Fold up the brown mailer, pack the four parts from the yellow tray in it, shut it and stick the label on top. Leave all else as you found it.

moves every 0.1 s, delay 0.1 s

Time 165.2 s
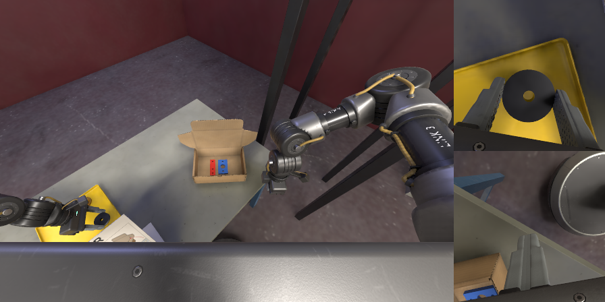C556 R543657308501600501500501400000e594559323 L375677285533594511531500405055e342558245 E500556

L540468531500503500500
L547479534500503500500
L551484534500504500500e508506542
L554488529500503500500
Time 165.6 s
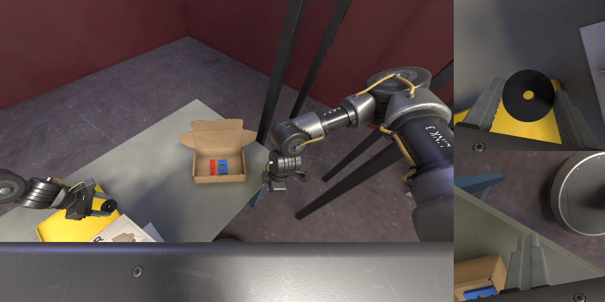C556 R543657308501600501500501400000e593559323 L389663295533594510527501404055e342556249 E500556

L557491526500503500500
L559495520500503500500
L560498518500503499500
L561499517500503499500
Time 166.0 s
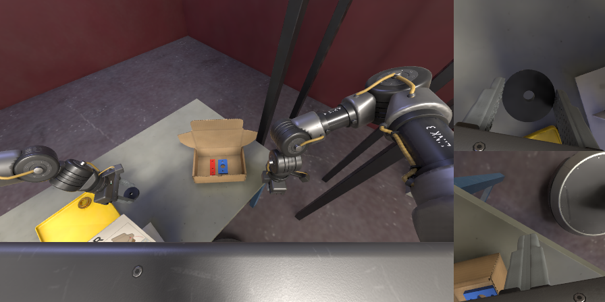C556 R543656308501600501500501400000e593559323 L410660305533594508524501403055e348559267 E500556

L560500518500503500500
L560500519500503500500e537510555
L559500521500503500500
L558499523500503500500
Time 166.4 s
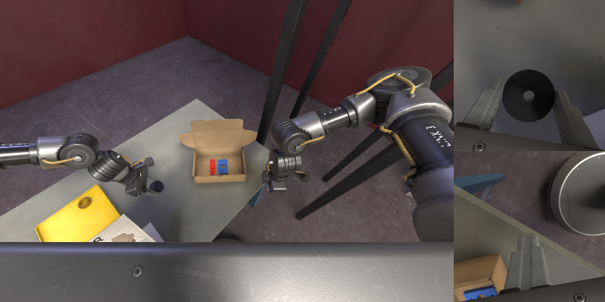C556 R543656308501600501500501400000e594559323 L433660312533594507520500402055e360565287 E500556

L557499524500503500500
L557498525500504500500
L557498526501504500500
L557499526501503500500e553503535
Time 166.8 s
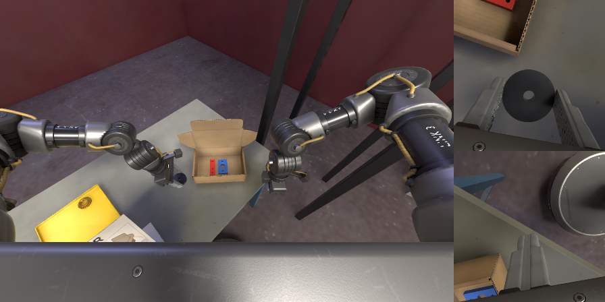C556 R543657308501600501500501400000e593559323 L455660321534594505515500401055e377568306 E500556

L557499525500503499500e554501531
L556499525500503500500
L556498526500503500500
L556498526501503500500
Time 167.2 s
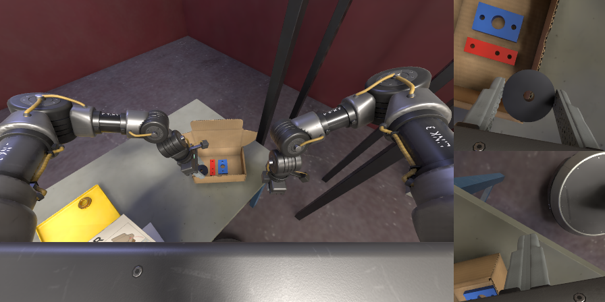C556 R542657308501600501500501400000e593559323 L477660331534594503511500401055e398569318 E500556

L556499526501503500500
L557500526501503499500
L554505525500503500500
L540522518500502500500
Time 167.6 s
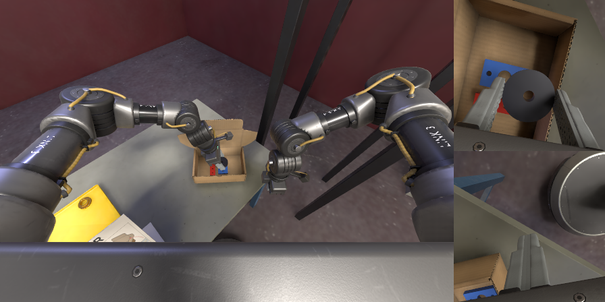C556 R543657308501600501500501400000e593559323 L499660341534594502507500400055e421570324 E500556

L524541511
L508552504
L501551501
L497542500
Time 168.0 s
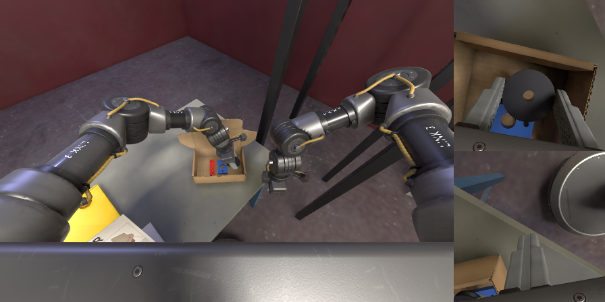C556 R542657308501600501500501400000e593559323 L511673346534594501505499400055e437578323 E500556

L498533499501500500510
L499518499501500500509
L499508499
hold
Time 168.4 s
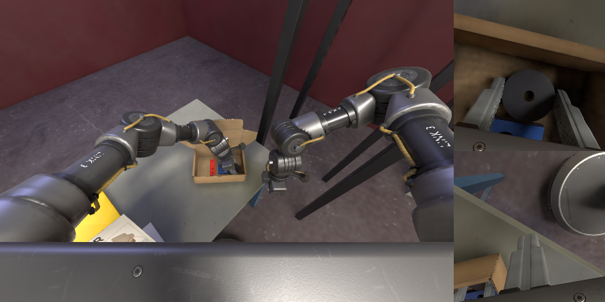C556 R542657308501600501500501400000e593559323 L511686346534594502505500400062e442587319 E500556

hold
hold
L499497500
L500484500
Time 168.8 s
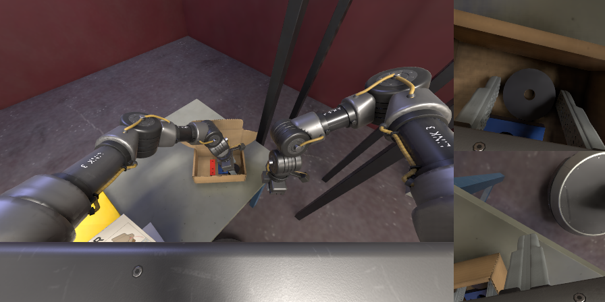C556 R543657308501600501500501400000e593559323 L511687346534594502505500400064e442587320 E500556

L500467500
L499452500
L495445498500499500512
L478454495499494501500
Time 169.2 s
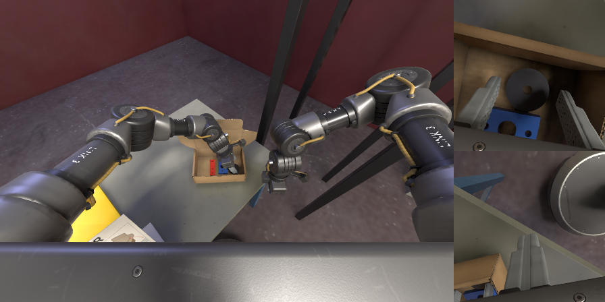C556 R542657308501600501500501400000e593559323 L510676346534594502505501400064e437580322 E500556

L460469491498488502500
L445486488497483503500
L439495486498481503500
L437500485498481503500
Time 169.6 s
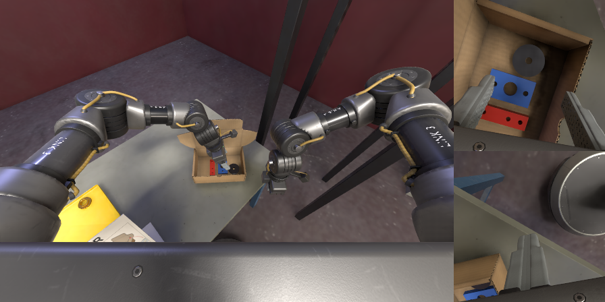C556 R542657308501600501500501400000e593559323 L498663344532595505518500402076e421572324 E500556

L438501485498481504500
L438501486498481504500e451495484
L439501486498481504500e453494482
L438501486498481503500e453493479
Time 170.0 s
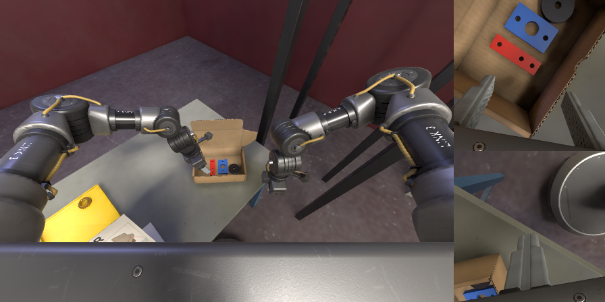C556 R543657308501600501500501400000e593559323 L474662338525596511543499410076e401571319 E500556

L437501485497481503500
L437501485498481503500
L438501485498481504500
L439501485498481503500
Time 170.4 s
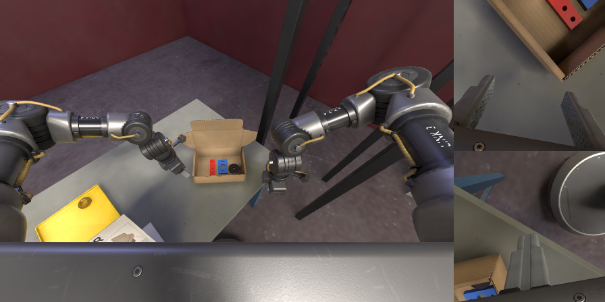C556 R543656308501600501500501400000e594559323 L450663333518597514564499424076e383569309 E500556

L439502485497481503500
L439504485497481502500
L439506484496481502500
L439507484496481501500e468492463
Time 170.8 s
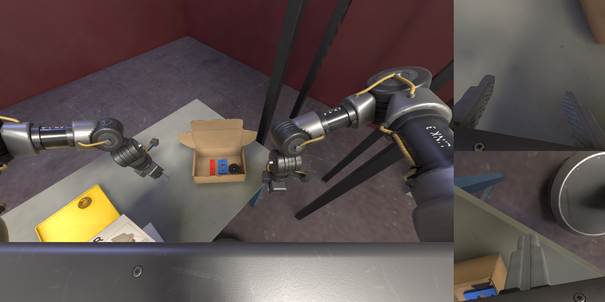C556 R542657308501600501500501400000e593559323 L426663327511598514582499442076e367567297 E500556

L439507485496481501500e472490465
L439507485497481501500
L439507484496481501500
L439507484496481501500
